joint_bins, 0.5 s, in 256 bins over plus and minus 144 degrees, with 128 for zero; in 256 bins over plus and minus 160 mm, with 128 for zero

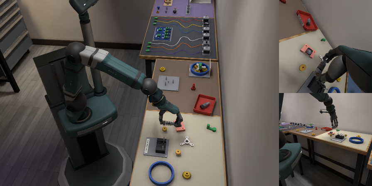R joints -41 8 108 31 -18, 446 341 106, 9 -17 -98, 56 82 -9, 54, tips 15 11 124, 24 81 126, 6 79 125. Torso joints 490. Base. Camera 1146 -165 1117, -65 33 -68, 50 87 -5

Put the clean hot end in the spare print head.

135 127 132 126 121 104 128 128 128 128 128 128 128 128 128 128 128 128 128
